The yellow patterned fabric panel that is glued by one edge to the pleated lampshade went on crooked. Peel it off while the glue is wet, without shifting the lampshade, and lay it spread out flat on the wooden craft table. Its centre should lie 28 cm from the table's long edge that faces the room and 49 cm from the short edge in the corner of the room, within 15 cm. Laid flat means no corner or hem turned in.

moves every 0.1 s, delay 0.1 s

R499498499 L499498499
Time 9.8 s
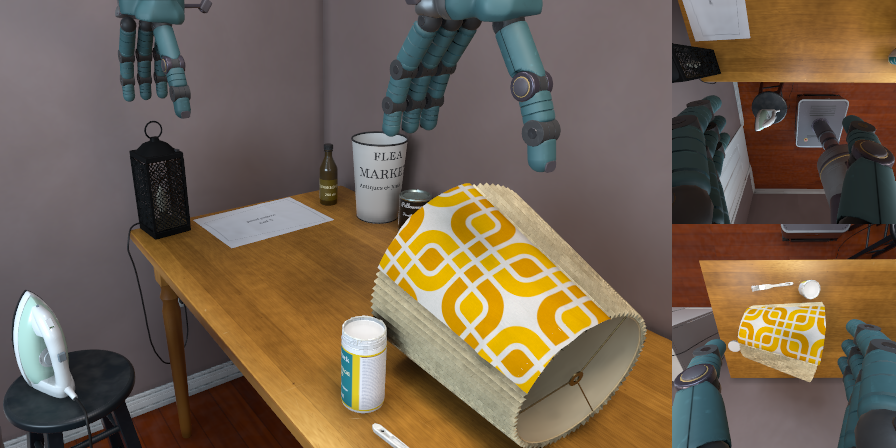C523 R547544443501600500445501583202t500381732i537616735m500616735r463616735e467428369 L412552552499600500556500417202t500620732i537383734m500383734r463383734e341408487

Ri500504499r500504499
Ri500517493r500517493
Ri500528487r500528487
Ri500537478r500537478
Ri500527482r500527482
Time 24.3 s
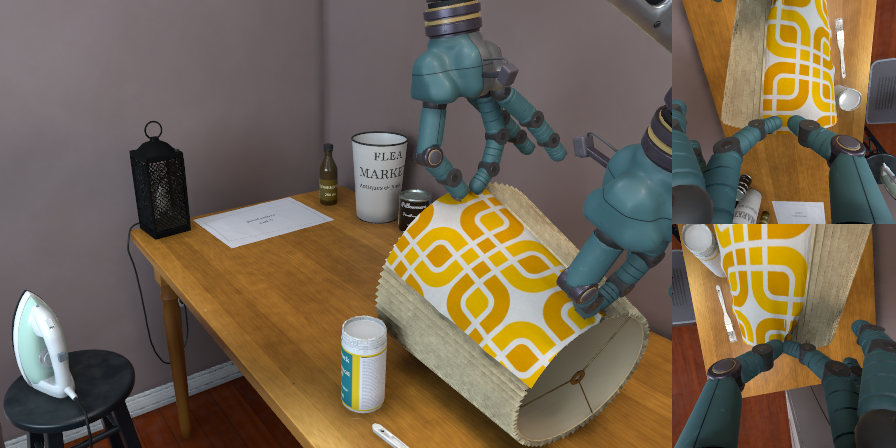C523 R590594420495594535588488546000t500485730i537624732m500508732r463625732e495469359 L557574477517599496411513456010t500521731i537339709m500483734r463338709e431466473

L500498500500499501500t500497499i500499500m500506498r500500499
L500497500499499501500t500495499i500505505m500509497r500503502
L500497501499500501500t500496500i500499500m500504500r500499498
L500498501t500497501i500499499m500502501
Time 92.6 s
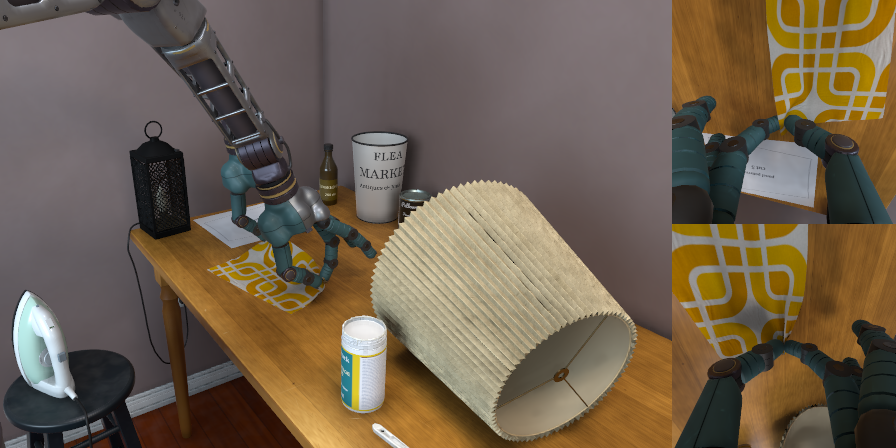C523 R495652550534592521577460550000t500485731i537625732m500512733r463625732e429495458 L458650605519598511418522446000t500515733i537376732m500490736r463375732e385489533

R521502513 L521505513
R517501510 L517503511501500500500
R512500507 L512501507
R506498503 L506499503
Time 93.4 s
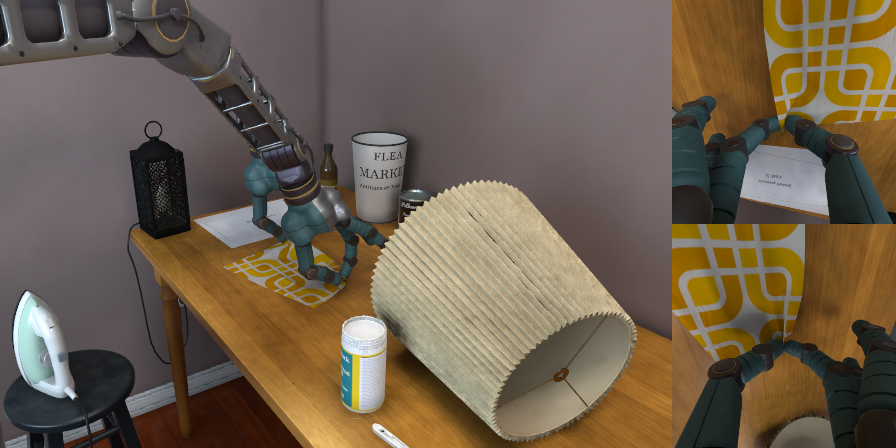C523 R505654557534591523576459550000t500485731i537625732m500512733r463625732e436507456 L469654612517598511418520446000t500515733i537376732m500490736r463375732e392505531

R500499498
Rt500520490i500504498m500469484r500503498 Lt500476488i500496498m500538479r500497498
Rt500506496i500519490m500487493r500519490 Lt500491494i500481490m500517489r500481490
Rt500490500i500531481m500508500r500531482 Lt500509498i500478488m500492497r500472484
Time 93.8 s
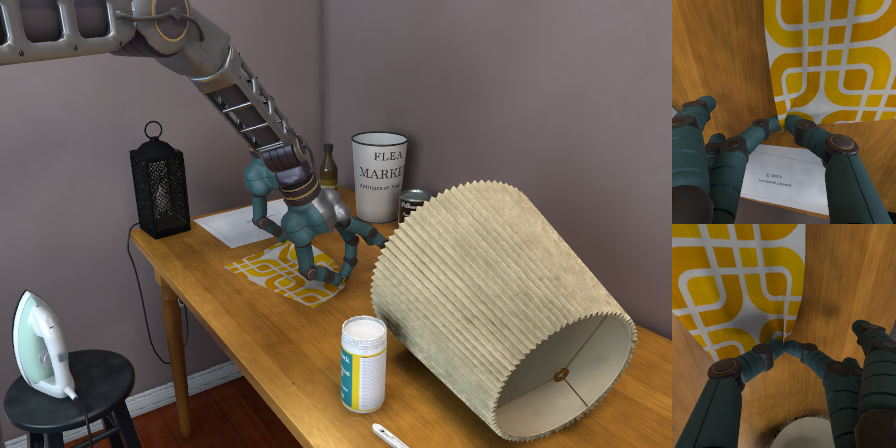C523 R505654557534591523576459550000t500485731i537625732m500512733r463625732e436507456 L469654612517598511418520447000t500515733i537375732m500490736r463375732e392505531

Rt500485501i500528482m500516501r500527483 Lt500515500i500471482m500483499r500474484
Rt500483502i500521485m500519503r500521485 Lt500517501i500476483m500480500r500479485
Rt500490501i500513490m500512502r500513490 Lt500511501i500483487m500486501r500486488
Rm500504501 Lt500504500m500495500r500491492
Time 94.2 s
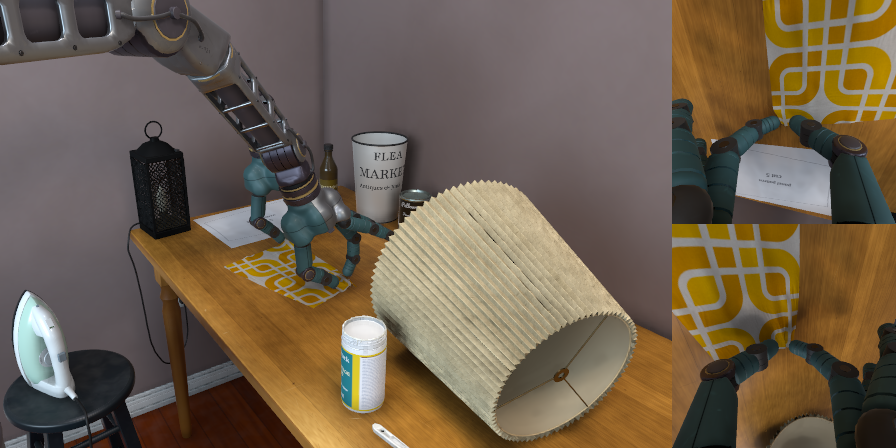C523 R505654557535591523576459550023t500473731i537657712m500524734r463656713e436507456 L469654612517598511418520446022t500527732i537344713m500476734r463345714e392504532

Lm500500501
R500495498 L500495498r500496496
R499490498 L500490498
R499483499 L500483498m500501500
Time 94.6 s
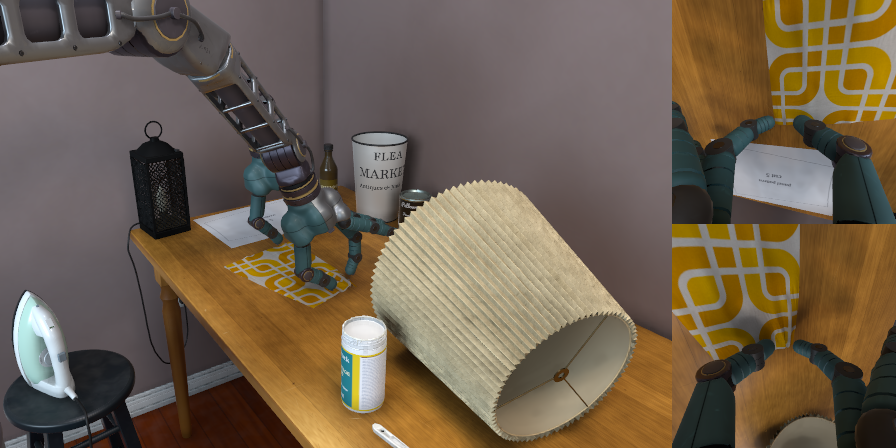C523 R505654556535591523576459550031t500469731i537665706m500528735r463664707e436507456 L469654612517598511418520446031t500531732i537336707m500471735r463341711e392504531

R499476499 L499476498r500496496
R497470496 L495470497r500496496
R491466492 L490465494r500496496
R485462487t500494500m500506500 L483462490t500505500m500494500r500496496
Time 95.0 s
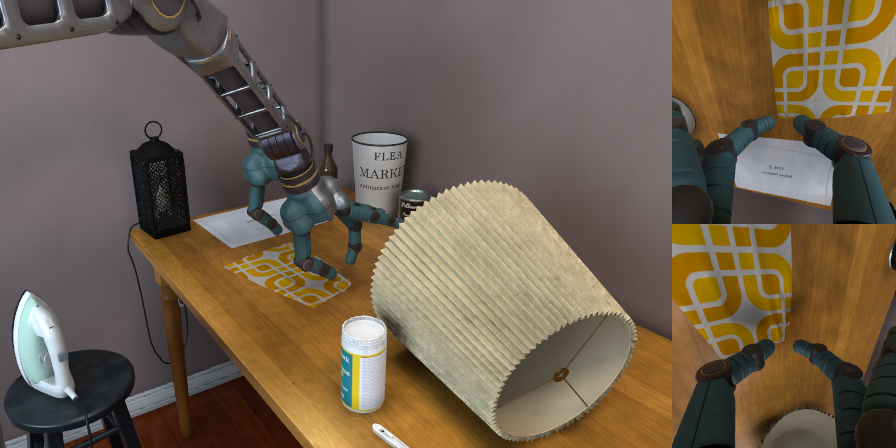C523 R505646556535591523576458550031t500469731i537665706m500528735r463664707e435498456 L468646611517598512418521446031t500531732i537336707m500472735r463344713e391496531

R479460482499500500500t500488500m500512500 L477460486t500511500m500489500r500496496
R475460479t500484501m500516500 L472460484t500516500m500484500r500496497
R474460478t500485500m500515500 L470460484t500516500m500485500
R474461479t500490500e487461490 L470460484
